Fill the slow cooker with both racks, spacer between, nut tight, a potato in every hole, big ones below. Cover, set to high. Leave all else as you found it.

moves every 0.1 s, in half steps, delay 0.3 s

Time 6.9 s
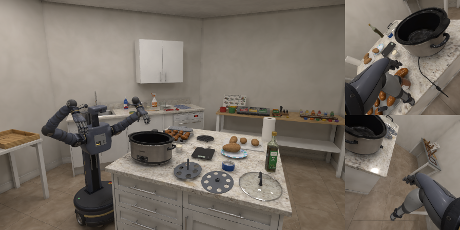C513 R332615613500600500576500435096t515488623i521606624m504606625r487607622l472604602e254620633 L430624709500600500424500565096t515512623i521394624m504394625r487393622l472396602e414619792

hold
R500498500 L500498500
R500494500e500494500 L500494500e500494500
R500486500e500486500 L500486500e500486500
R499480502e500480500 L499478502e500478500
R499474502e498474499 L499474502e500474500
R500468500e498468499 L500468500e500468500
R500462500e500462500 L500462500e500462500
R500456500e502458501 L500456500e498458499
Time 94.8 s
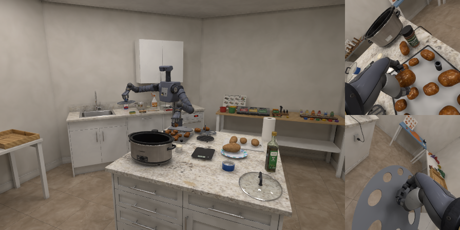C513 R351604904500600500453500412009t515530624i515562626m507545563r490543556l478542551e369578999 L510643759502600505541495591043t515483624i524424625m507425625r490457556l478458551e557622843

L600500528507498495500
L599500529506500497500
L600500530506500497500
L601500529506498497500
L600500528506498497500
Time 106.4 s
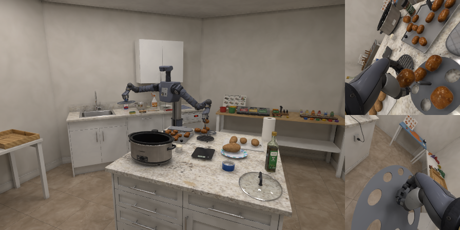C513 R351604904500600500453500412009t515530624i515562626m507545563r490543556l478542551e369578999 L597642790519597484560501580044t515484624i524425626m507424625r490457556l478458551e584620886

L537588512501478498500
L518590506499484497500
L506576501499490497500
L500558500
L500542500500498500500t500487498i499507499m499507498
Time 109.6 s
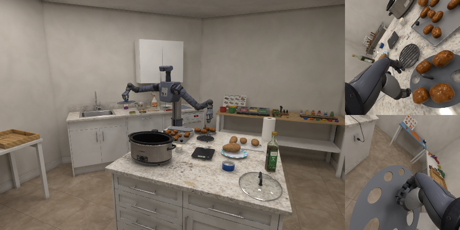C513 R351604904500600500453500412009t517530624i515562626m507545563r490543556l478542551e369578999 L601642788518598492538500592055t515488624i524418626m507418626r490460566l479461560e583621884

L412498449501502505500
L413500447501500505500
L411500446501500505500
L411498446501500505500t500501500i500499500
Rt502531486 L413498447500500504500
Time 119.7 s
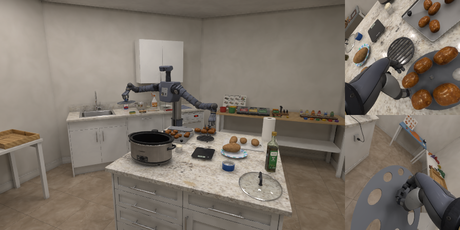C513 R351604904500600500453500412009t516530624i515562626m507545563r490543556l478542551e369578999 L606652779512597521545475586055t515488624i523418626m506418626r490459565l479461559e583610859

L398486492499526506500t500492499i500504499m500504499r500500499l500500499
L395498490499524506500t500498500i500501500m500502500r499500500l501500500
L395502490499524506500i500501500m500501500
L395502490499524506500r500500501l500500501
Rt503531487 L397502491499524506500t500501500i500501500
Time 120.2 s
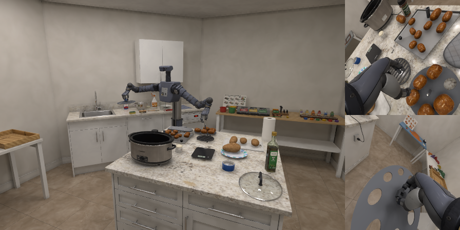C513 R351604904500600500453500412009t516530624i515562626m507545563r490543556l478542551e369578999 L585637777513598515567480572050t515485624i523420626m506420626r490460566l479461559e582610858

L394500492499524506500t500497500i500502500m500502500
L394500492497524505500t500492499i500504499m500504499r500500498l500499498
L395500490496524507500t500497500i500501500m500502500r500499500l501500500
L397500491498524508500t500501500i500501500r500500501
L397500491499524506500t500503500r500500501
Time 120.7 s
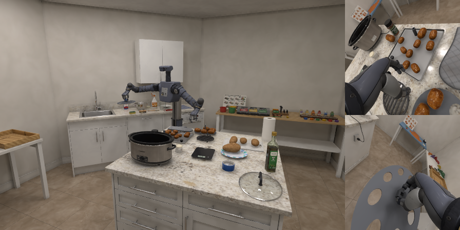C513 R351604904500600500453500412009t515530624i515562626m507545563r490543556l478542551e369578999 L556638775512599511582484555048t515485624i523421626m506421626r490460566l478461560e576614853

L395500490497524505500t500502500m500501500
L395500490496524507500t500498500i500501500
L397500491498524508500t500493499i500503499m500504499r500500498l500500499
L398500489498524508500t500498500i500501500m500502500r500500499l500499500
L396500488497524505500t500493499i500504499m500504499r500500499l500500499
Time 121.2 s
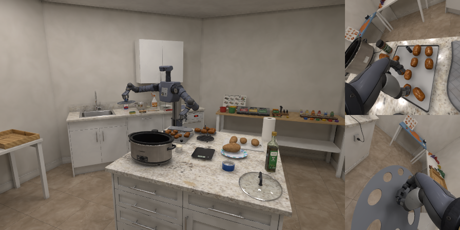C513 R351604904500600500453500412009t515530624i515562626m507545563r490543556l478542551e369578999 L527638772510599506593489534044t515482624i523423625m506423625r490460566l479461560e569613845

L395502490497524505500t500500501i500500501m500501500r500500501l500500501
L395504490496526507500t500495500i500502500m500502500r500500499l500500499
L404520491498528508500t500504501i500500501m500499501r500500501l500500501
L421544493498530508500t500503500
L443554495498526508500m500499500
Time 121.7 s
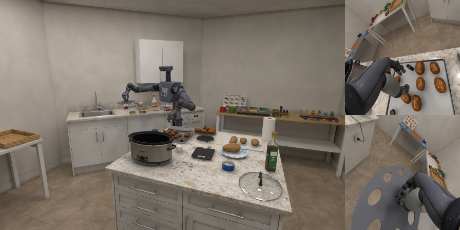C513 R351604904500600500453500412009t515530624i515562626m507545563r490543556l478542551e369578999 L499638770506600502599493512034t515476624i523427625m506427625r490460565l479461559e557611833

L470548496499518506500
L489532498499510502500
L499514502499504502500
hold
hold
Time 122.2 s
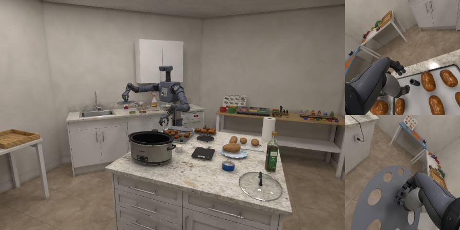C513 R351604904500600500453500412009t515530624i515562626m507545563r490543556l478542551e369578999 L480648768501600500599499488038t515479624i523427626m506427625r490460566l479461560e541613828

L500498500500500500500
hold
hold
L503518499
L503536499t500499500i500502499
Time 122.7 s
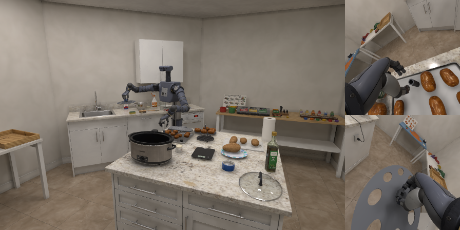C513 R351604904500600500453500412009t515530624i515562626m507545563r490543556l478542551e369578999 L479650768500600500599500486038t515480624i523427626m506427625r490460566l479461560e541614828

L500552500i500501499m500501500
L500556500
L500548500
L502534501
L502518501
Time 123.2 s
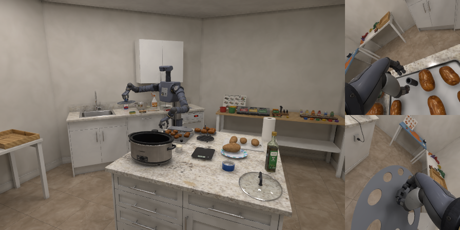C513 R351604904500600500453500412009t515530624i515562626m507545563r490543556l478542551e369578999 L479657768500600500599500486037t515479624i523428625m506427625r490460566l479461560e540616829

hold
hold
Lt500497500i500502500m500504500
Lt500496500i500503500m500505500
Lt500496500
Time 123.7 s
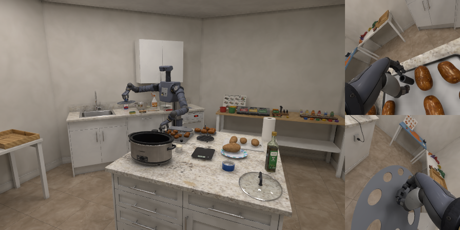C513 R351604904500600500453500412009t515530624i515562626m507545563r490543556l478542551e369578999 L480665768500600500599500486036t515479624i523428625m506428625r490460566l479461560e538618831

Lt500496500i500503500m500505500
Lt500497500i500503500m500505500
Lt500497500i500503500m500505500
Lt500496500i500503500m500505500
Li500503500m500505500
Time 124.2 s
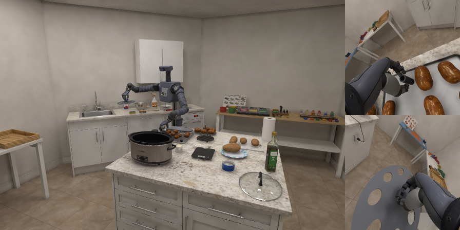C513 R351604904500600500453500412009t515530624i515562626m507545563r490543556l478542551e369578999 L480665768500600500599500486026t515474624i523431625m506434625r490460566l479461560e538618831

Lt500496500i500503500m500505500
Lt500501500i500503501m500499500
Li500503501m500498500
Lt500499500i500499500m500502500
Lt500493499i500501499m500505499r500500499l500500499
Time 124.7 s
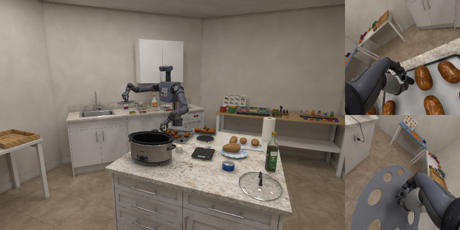C513 R351604904500600500453500412009t515530624i515562626m507545563r490543556l478542551e369578999 L480665768500600500599500486017t515470624i523435625m506441626r490460566l479461560e538618831

Lt501487497i500503498m500507498r500500497l501500497
hold
Li499505498r500500497
L499496502i499506499m499506498r500500497l501500497
L499482502
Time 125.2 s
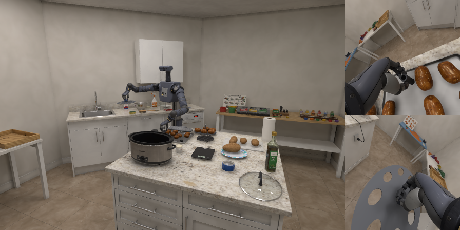C513 R351604904500600500453500412009t515530624i515562626m507545563r490543556l478542551e369578999 L480665768500600500599500486014t516468624i524436625m506442625r490460564l479461558e538618831

L502462501t500493498i499505499m500505498r500500497
L503440499m500504498r500500497l500500498
L500428500t500492498l500500498
L500438500m500503499r500499497l500500498
L500456500
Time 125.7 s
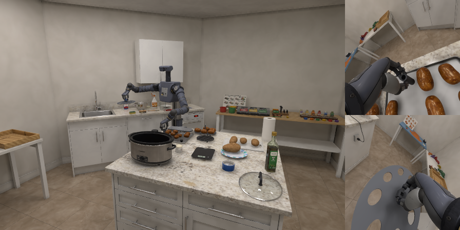C513 R351604904500600500453500412009t515530624i515562626m507545563r490543556l478542551e369578999 L480659768500600500599500486014t516468624i524436625m506443625r490460560l480461555e539617830

L500478500l500499499
hold
L502500501r499499499l500499499
hold
L502496501
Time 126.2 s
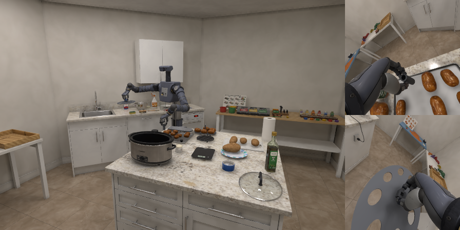C513 R351604904500600500453500412009t515530624i515562626m507545563r490543556l478542551e369578999 L479647768500600500599500486014t516468624i523436625m506443625r491459557l479460552e541613828

L506480501500494500500r500498499l500499499
L514462504500488500500
L532444509500478500500
L549434512500470500500
L569440517500468500500
L585456521500468500500t500490497i499506498m500504497
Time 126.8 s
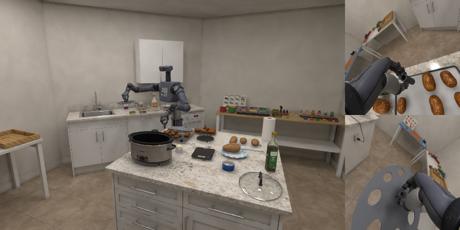C513 R351604904500600500453500412009t515530624i515562626m507545563r490543556l478542551e369578999 L481642768500600500600500492014t516468624i523436625m506443625r490457556l478459551e543612828

L595476523502470501500t500489496m500505497
L597492524502472501500t500488496e553520556
L600500523501474498500e542526559
L600502523501474498500
L602502524501476498500
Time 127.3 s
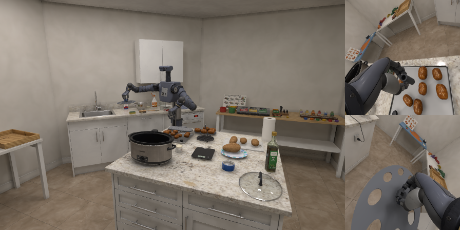C513 R351604904500600500453500412009t515530624i515562626m507545563r490543556l478542551e369578999 L503630773499600500598501522013t515468624i523436625m507443625r490457556l478459551e562611837

L602502524501476498500
L602502524501474498500
L600502523503474499500
L599504525502474501500
L599504525500474500500
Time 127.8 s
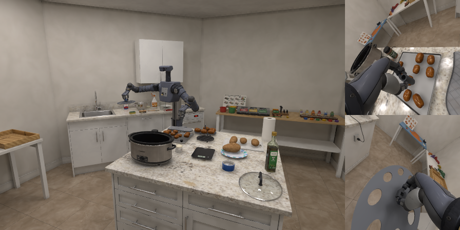C513 R351604904500600500453500412009t515530624i515562626m507545563r490543556l478542551e369578999 L530630780500600499589500545013t515468624i523436625m507443625r490457556l478459551e571618853

L602504524501474498500
L600502523501476498500
L599502525501476498500
L602502524501474498500
L600502523501474498500
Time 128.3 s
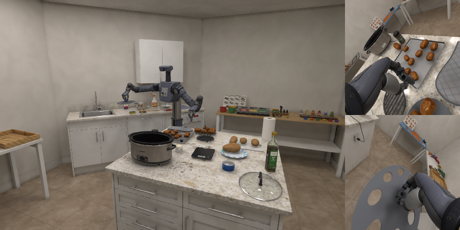C513 R351604904500600500453500412009t515530624i515562626m507545563r490543556l478542551e369578999 L557630786500600499575501566013t515468624i523436625m507443625r490457556l478459551e576622866

L597502524500474500500
L593504524500472500500
L585510521501470498500
L561516514501472498500
L534520508500476500500
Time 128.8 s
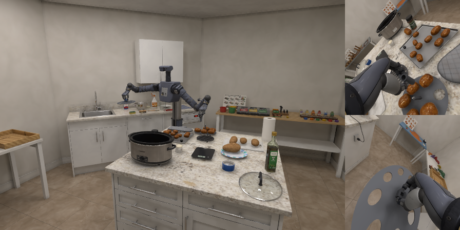C513 R351604904500600500453500412009t515530624i515562626m507545563r490543556l478542551e369578999 L584630792499600499557501582013t515468624i523436625m507443625r490457556l478459551e580621874

L514514504500486500500
hold
hold
hold
L501504498
